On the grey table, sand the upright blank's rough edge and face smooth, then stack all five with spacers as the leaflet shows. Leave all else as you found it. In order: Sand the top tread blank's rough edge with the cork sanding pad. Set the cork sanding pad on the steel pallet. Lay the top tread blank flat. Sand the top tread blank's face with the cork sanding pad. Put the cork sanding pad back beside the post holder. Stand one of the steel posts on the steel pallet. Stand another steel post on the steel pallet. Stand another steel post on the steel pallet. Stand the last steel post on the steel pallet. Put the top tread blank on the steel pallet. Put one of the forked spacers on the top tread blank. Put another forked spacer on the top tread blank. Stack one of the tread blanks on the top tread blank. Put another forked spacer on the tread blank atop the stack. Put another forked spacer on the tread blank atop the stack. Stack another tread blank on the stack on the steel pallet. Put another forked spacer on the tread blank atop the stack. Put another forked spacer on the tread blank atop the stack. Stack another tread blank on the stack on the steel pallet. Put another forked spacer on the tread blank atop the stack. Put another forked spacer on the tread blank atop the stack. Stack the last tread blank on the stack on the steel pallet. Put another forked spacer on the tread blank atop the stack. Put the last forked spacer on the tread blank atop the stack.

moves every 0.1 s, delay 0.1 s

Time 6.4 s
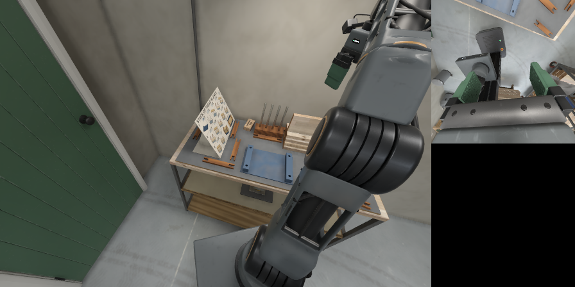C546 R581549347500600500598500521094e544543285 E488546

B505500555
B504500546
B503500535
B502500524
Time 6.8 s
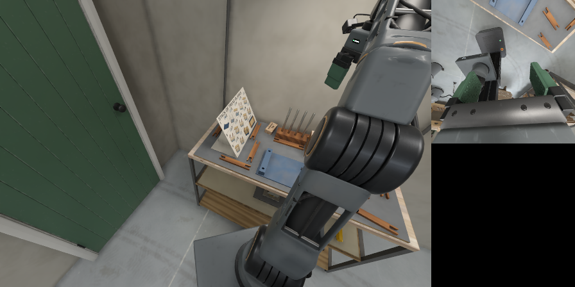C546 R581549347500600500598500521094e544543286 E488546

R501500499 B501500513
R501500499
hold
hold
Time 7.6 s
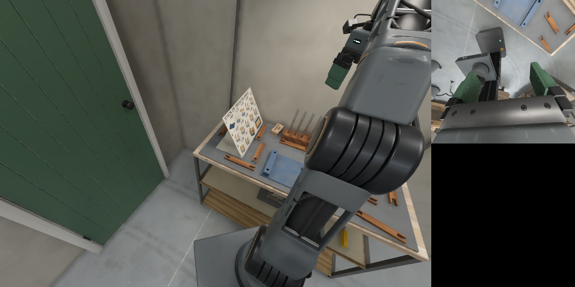C546 R582549347500600500598500521094e543543286 E488546

B515500469
R501501502 B520499457
B526499447
R501500500 B530498438
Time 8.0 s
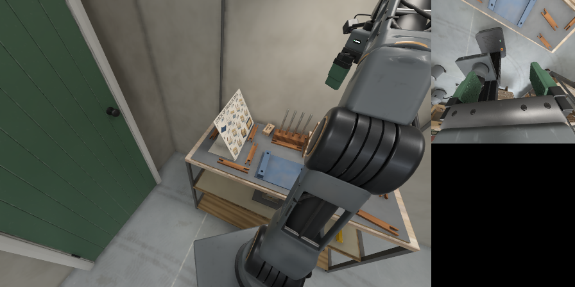C546 R582549347500600500598500521094e543543285 E488546

B534498431
B537497426
B538497424
B539497422
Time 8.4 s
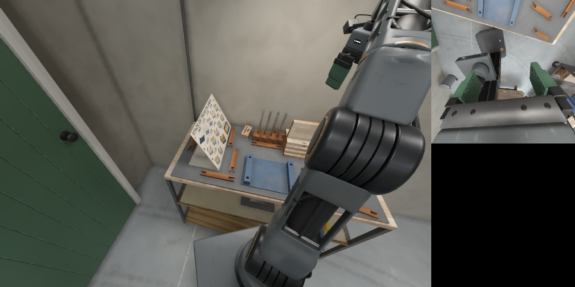C546 R582549347500600500598500521094e543543284 E488546

R501500499 B538497424
B537497426
B535498431
B532498438
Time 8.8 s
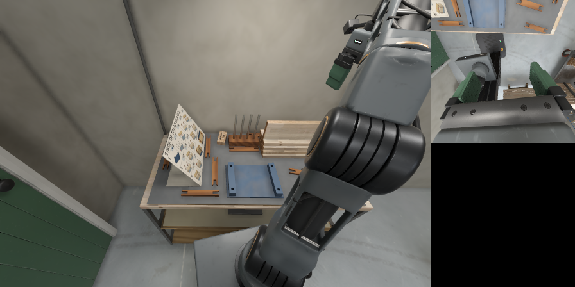C546 R582549347500600500598500521094e543543284 E488546

B527498446
R500499499 B522499455
B516499468
R499500500 B510499480
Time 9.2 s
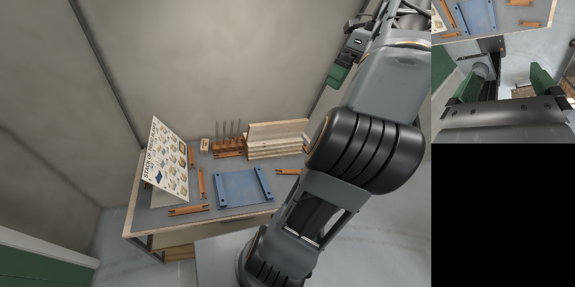C546 R582549347500600500598500521094e543543285 E488546

B505499491
R499500499
R499500500
hold
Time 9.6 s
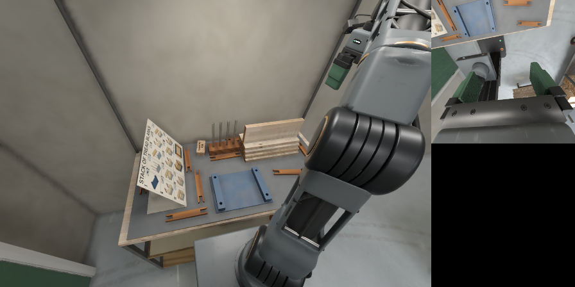C546 R582549347500600500598500521094e543543286 E488546

hold
R495506503500502500460 B500500500
R488513505499505500460
R479523511498510500460
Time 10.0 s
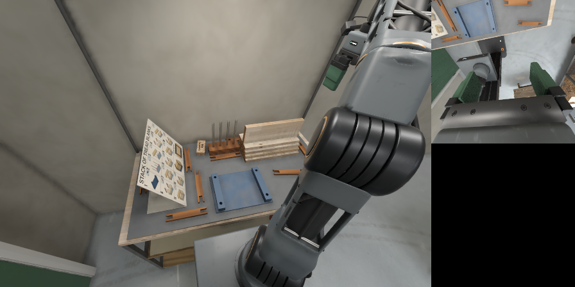C546 R580551348500600500598500519094e543543285 E488546

R471532515498514499500
R466537518499516498460
R464539519500518498460
R464539519501519498460
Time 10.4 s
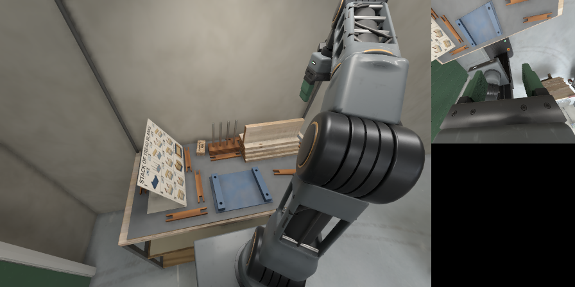C546 R568565354502600498600498498063e538542282 E488546

R463539520503519498460
R462538520505518498465
R462538520505518498500
R462538521506518499500
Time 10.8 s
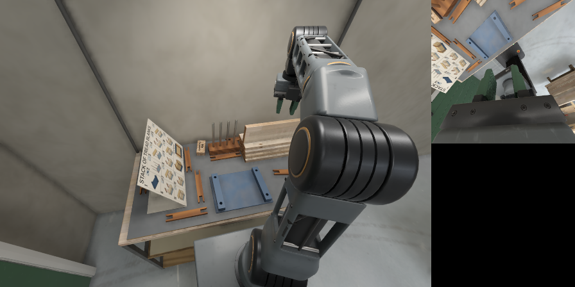C546 R552581363505600501596495471027e534541280 E488546

R462538521507518499500
R462538521507517500500
R462538521507516501500
R462538522507515502500
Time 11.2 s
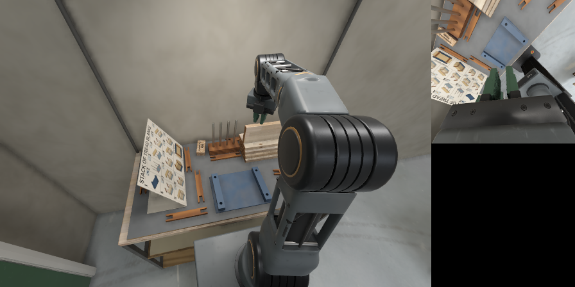C546 R536598371508599508585498447014e532542283 E488546

R462538521506514503500
R463539521506514504500
R464540522506513504500
R465541523505512504500
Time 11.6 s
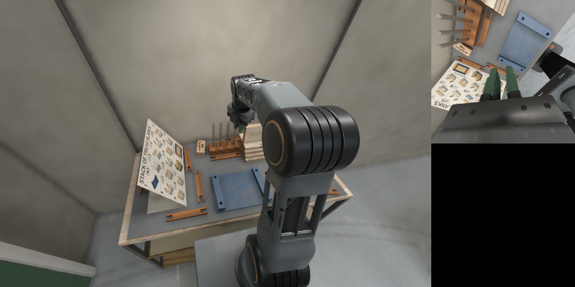C546 R520614380506599515572506430014e528544290 E488546

R466541524505512504500
R467542524505512504500
R468542524505511505500
R469542526504511505500
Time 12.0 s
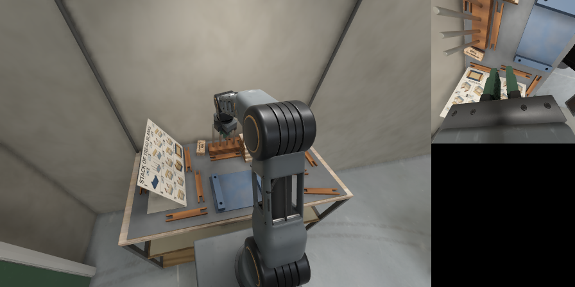C546 R506632390504598521558514420014e523549302 E488546

R470543528504511505500
R471543529505510505500
R473542529505509505500
R474542530505508506500
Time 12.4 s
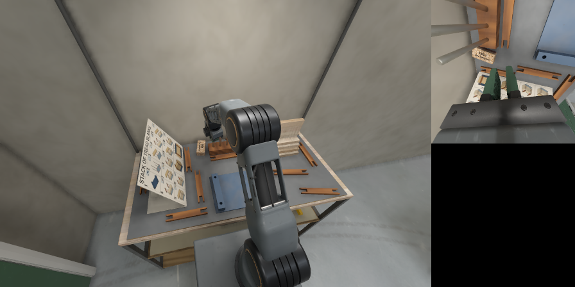C546 R493650401501597526543523413014e516560316 E488546

R475543533505508506500
R476542534506508506500
R476541535507508506500
R478540538508507506500
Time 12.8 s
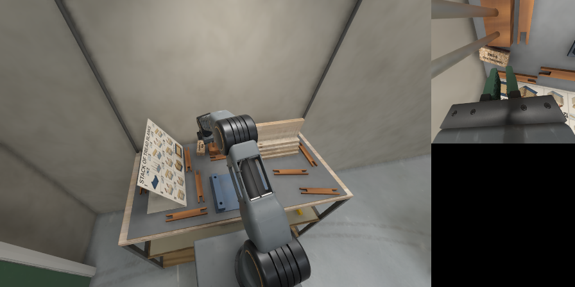C546 R482667414497595533530532410014e509576328 E488546

R479538539508506506500
R482534536508505506500
R486529531508503506500
R492524520506502504500
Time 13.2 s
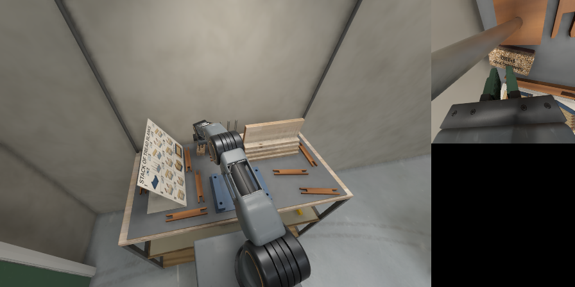C546 R474683429492590542519543412014e504598337 E488546

R498518509
R500509503
hold
hold
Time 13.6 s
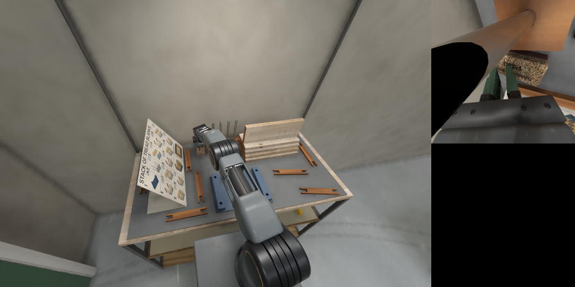C546 R472689433490588546517547413014e504608339 E488546

hold
hold
R500500506
R499500510
R500501508
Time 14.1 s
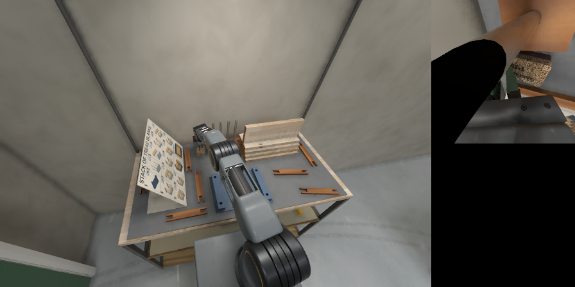C546 R472689435490588546517547413014e504610339 E488546

R500500503501500500500
hold
hold
hold
